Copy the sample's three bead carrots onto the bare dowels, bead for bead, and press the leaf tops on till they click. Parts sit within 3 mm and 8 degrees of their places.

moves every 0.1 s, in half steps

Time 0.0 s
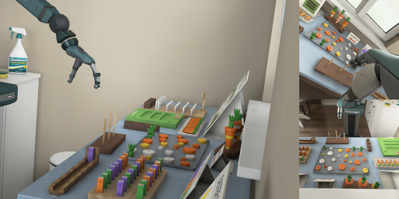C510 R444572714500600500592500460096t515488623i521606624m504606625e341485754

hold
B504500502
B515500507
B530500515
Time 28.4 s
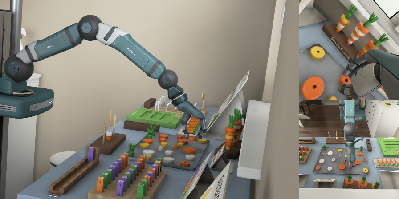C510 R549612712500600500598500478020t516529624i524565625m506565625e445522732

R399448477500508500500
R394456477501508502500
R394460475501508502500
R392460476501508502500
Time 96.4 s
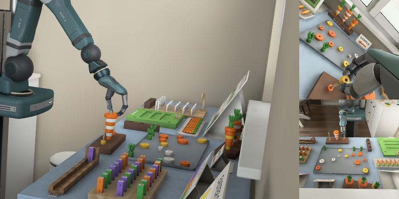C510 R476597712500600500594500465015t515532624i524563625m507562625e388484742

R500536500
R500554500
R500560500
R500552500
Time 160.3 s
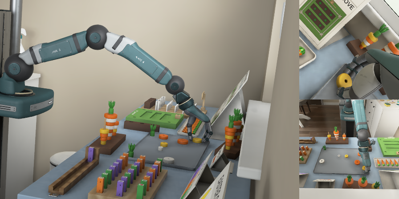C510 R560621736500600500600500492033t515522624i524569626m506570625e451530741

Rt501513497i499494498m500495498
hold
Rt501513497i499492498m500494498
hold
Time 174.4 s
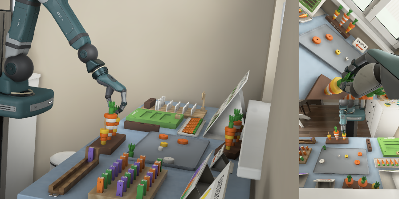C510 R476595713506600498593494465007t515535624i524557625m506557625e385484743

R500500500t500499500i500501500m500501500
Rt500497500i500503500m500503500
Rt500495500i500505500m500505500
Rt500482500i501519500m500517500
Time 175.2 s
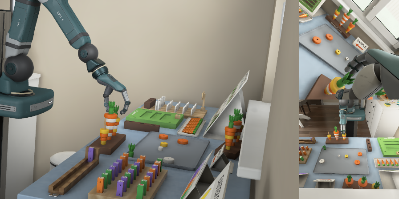C510 R476594713505600498593494465045t515517624i524577625m506577625e385484743

R500452500
R503424503
R514416508500498500500
R543454522501490502500
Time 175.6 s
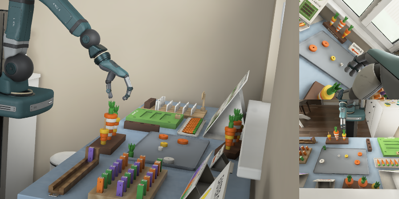C510 R478580714506600498594494466044t515517624i524576625m506577625e376483746

R572504536501484504500
R588540545501484504500
R589552547501484502500
R585554548501486502500
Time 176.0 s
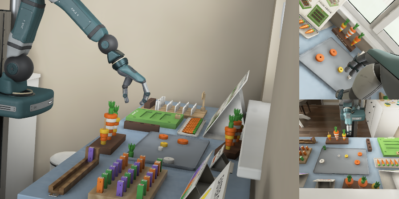C510 R495587722503600499597497477044t515517624i524576625m506577625e392485742

R587556548501486502500
R585556548501488502500
R585556548501488502500
R585556548500488500500
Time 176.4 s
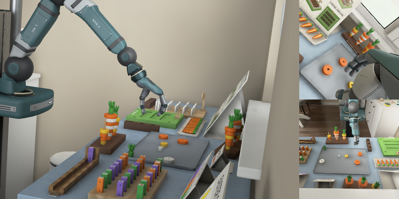C510 R513599731500600500599500486044t515517624i524576625m506577625e412492741

R580556546500490500500
R561550536500492500500
R542540525
R520522514
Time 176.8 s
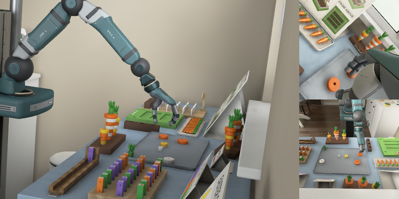C510 R524608737499600500600501491044t515517624i524576625m506577625e426500742

R507508506
hold
R500500500500500500500
hold
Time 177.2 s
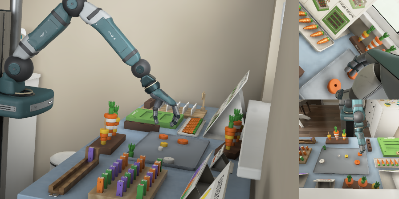C510 R525608737500600500600500491044t515517624i524576625m506577625e427501742

hold
R500518500
R500538500
R500550500
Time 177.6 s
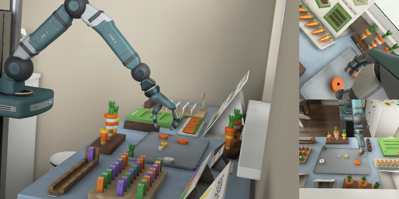C510 R525613737500600500600500491044t515517624i524576625m506577625e429502742

R500548500
R500540500
R500530500
R500516500
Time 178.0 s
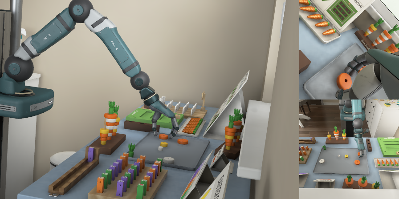C510 R525621738500600500600500491044t515517624i524576625m506577625e433506742

hold
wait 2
Rt500506500i500495500m500496500
hold
Ri500495500m500496500
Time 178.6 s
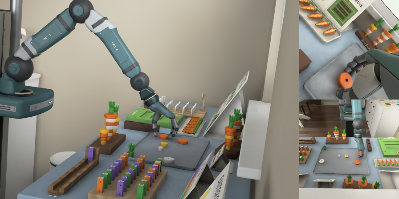C510 R525621738500600500600500491040t515519624i524574625m506575625e433507742

Rt500504500i500495500m501496500
Ri500496500m501496500
Rt500498500i500499500m500496500
Rt500502500i500498500m500499500
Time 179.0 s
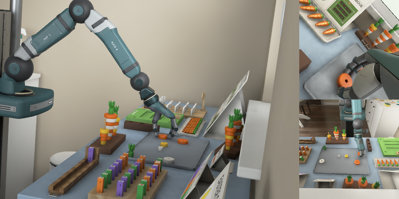C510 R525621737500600500600500491033t515522624i524570626m507571625e433506742

Rt501508499i499496499m500498499
Rt501513498i499494499m500497499
Rt501509498i499496499m500498499
Rt500510498i500494499m500496499
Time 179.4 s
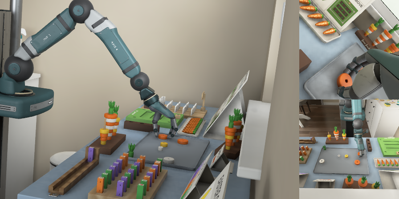C510 R525621737500600500600500491031t516524624i524569626m507571625e433506742

hold
Rm500495499
Rt501510498
hold
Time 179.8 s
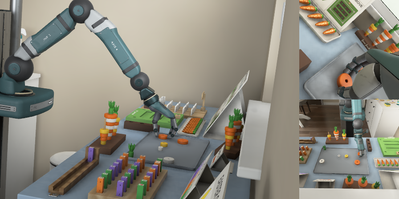C510 R525621737500600500600500491031t515524624i524569626m507571625e433507742

R500486500t501511498
R500462500
R496434495i499493498m499495498
R489412487500502500500
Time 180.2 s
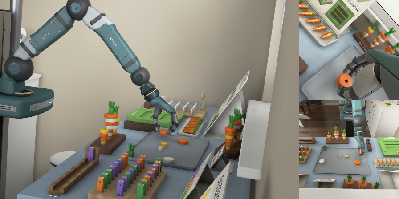C510 R525616737500600500600500491031t515524624i524569626m507571625e430503742

R474406472500506500500t502512497m500494498
R456416453500510500500t502513497
R441432437501514502500m500495499
R434446429501516502500
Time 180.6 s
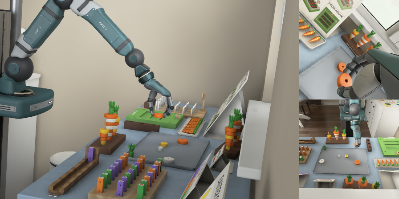C510 R517596729500600500599500485030t515524624i525568625m506570625e416494740

R431454422500518500500
R428458419500520500500
R428458419501520502500
R428458419499520503500
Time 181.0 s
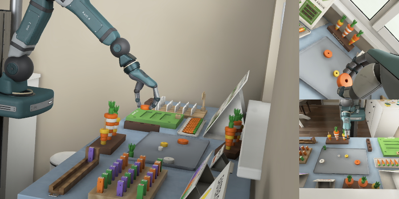C510 R502587714501600500596499471030t515524624i525568625m506570625e401488739

R428458419499520503500
R427458417501522502500
R427458417501524502500
R424460416498524501500
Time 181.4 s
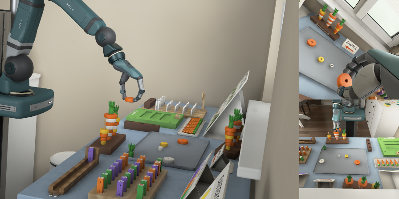C510 R487578698500600501590500457030t515524624i525568625m506570625e389485740

R424470416498524501500
R424488416499526503500
R434524425501522502500
R453564445498516501500
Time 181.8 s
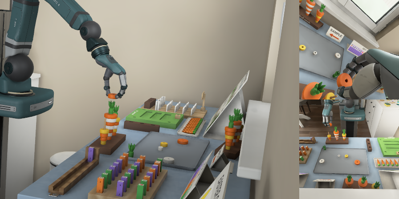C510 R473576683500600501582500442030t515524624i525568625m506570625e383484741

R472582468498508501500
R487572484
R493546492
R497520497
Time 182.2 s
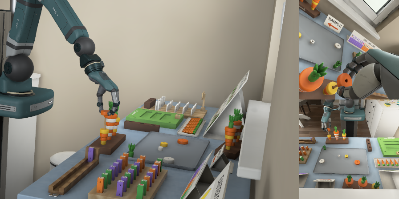C510 R470590679500600500579500439030t515524624i525568625m506570625e388485737

hold
hold
R499500498
R501502497
R501502497
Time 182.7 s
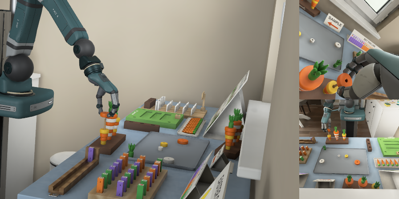C510 R470591678500600500579500439030t515524624i525568625m506570625e388485736

R501504497
R499506498
R500508500
R500510500
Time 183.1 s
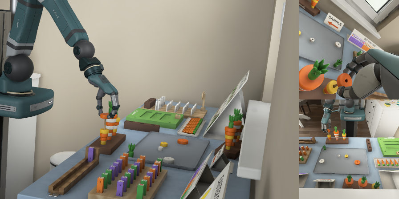C510 R470592678500600500579500439030t515524624i525568625m506570625e389485736

R500510500
R500508500
hold
hold
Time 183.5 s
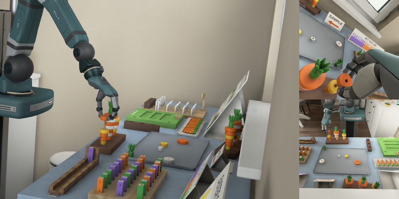C510 R470593678500600500579500439030t516524624i525568625m506570625e390485735

hold
R500518500
R500536500
R500540500
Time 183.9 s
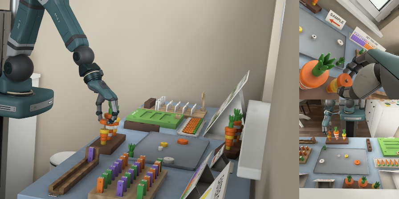C510 R470598678500600500579500439030t516524624i525568625m506570625e392486733

R500534500
R499520498
hold
hold
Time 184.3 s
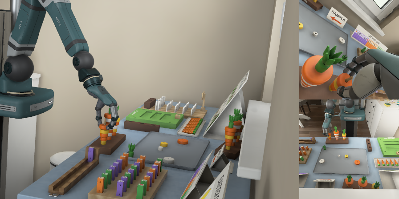C510 R470602678500600500579500439030t516524624i525568625m506569625e395487731

hold
R500502500t500510498i498494499m500496499
R500504500t500503500i499498500m500499500
Rt500499500i500501500m500501500
R500498500t500497500i501503500m500503500
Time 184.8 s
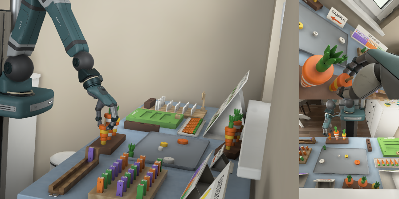C510 R470602678500600500579500439032t516523625i524569626m506570625e395487731

R500476500t500495500i501505500m500505500
R500452500t500491500i500511500m500510500
R500422500t499494500i499508500m500507500
R503406501
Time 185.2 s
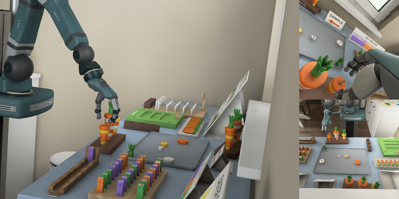C510 R470593678500600500579500439048t516515625i525578626m506579625e390485735

R516402509500496500500
R534414521500492500500
R558450540501486502500
R579488553501480502500
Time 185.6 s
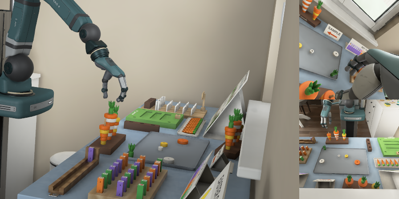C510 R476576682500600500583500444050t515514624i524579626m506579625e385484740

R590516560500478500500
R592526561500478500500
R590530561502480499500
R590532561501482497500
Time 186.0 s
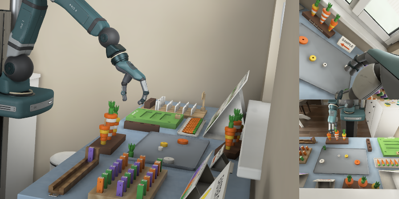C510 R494580694499600500590501457050t515514624i524579626m506579625e396487736

R591532563501482497500
R589530564499482498500
R590530561499482498500
R589532562499484498500
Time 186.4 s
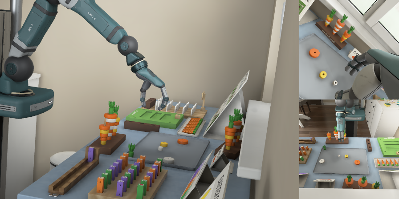C510 R510585704499600500595501468050t515514624i524579626m506579625e410492735

R589532562502486499500
R589532562502486499500
R588536560499486498500
R585542559499486498500
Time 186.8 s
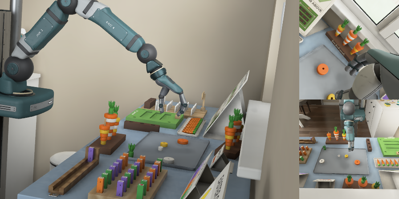C510 R531593717499600500598501480050t515514624i524579626m506579625e425500736

R576554552501490497500
R562566543501492497500
R535564525
R515550511
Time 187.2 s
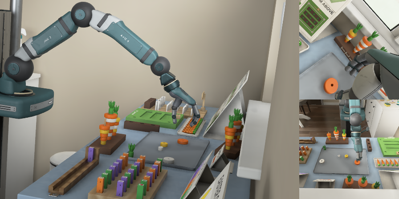C510 R543605726499600500599501486050t515514624i524579626m506579625e437511737

R503528503
hold
hold
hold
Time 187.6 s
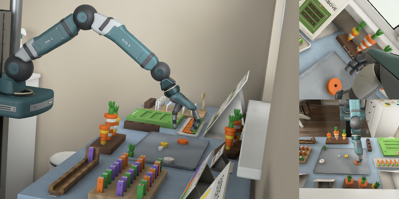C510 R544608726500600500599500486050t515514624i524579626m506579625e438512737

R500518500
R500538500
R500550500
R500550500
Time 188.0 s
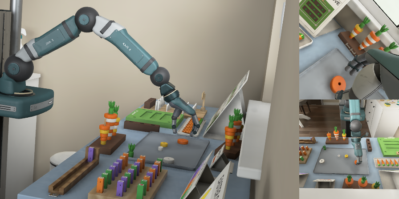C510 R544613726500600500599500485050t515514624i524579626m506579625e441515737

R499542498
R499530498
R500514500
hold
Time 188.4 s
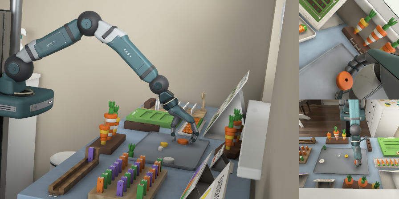C510 R544621726500600500599500485050t515514624i524579626m506579625e443518737

hold
hold
Rt500506500i500495500m500495500
hold
Rt500506500i500494500m500495500
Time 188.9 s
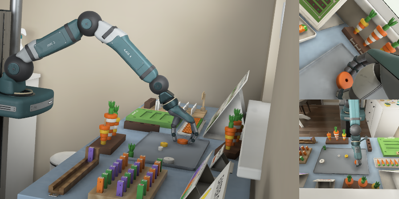C510 R544621726500600500599500485041t515519624i524575626m506575625e443518737

Rt500505500i500494500m500495500
Rt500501500i500498500m500499500
Rt500506499i499497499m500498499
Rt501511498i499495499m500496499
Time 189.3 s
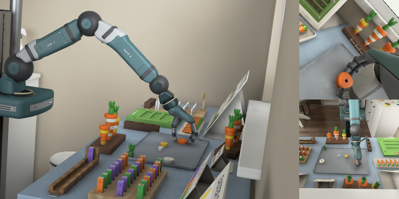C510 R544621726500600500599500485037t515521624i524573625m506574625e443518737

Rt501513497m500495498
Rt501513498i500493499m500493499
Ri499492498
Rt500512498
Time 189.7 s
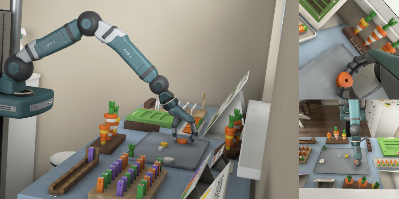C510 R544621726500600500599500485036t515522624i524572625m506573625e443518737

hold
hold
R482488488500502500500
R463474476500504500500
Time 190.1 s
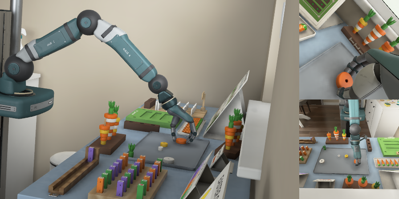C510 R542620725500600500599500484035t515522624i524572625m506573625e442517737

R442456462500508500500
R429448455500510500500
R422444449500512500500
R420442448501512502500
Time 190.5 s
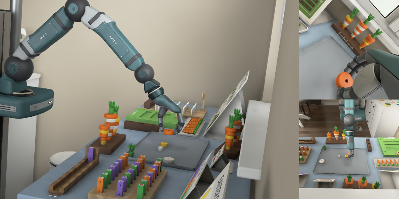C510 R527609716501600500597499477035t515522625i524572625m506573625e431505734

R419444446501512502500t501514497i499494499m500494498
R419444446501514502500
R419442446501514502500
R421442445501514502500
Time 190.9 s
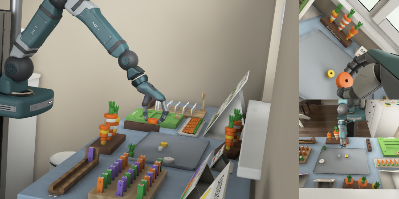C510 R510597705501600500595500468035t515522624i524572625m506573625e415495734

R420442443499516503500
R420442443501516502500
R418442444501516502500
R418442444500518500500
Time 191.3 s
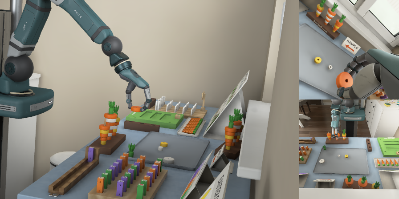C510 R494585695501600500590500457035t515522624i524572625m506573625e400488735

R418444444501518502500
R418446444501518502500
R415462441499520503500
R415486441499520503500
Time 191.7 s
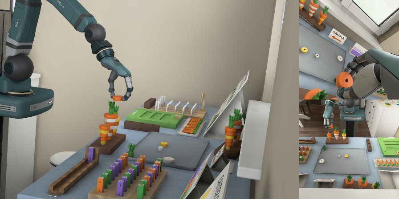C510 R477576684501600500583500445035t515522624i524572625m506573625e386484740

R434532453501516502500
R458570469500512500500
R480576482
R490556491
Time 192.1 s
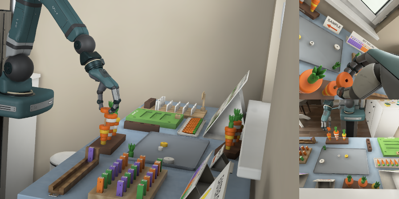C510 R470588679500600500579500439035t515522624i524572625m506573625e386485738

R496528495
hold
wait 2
R500500500
R500502500
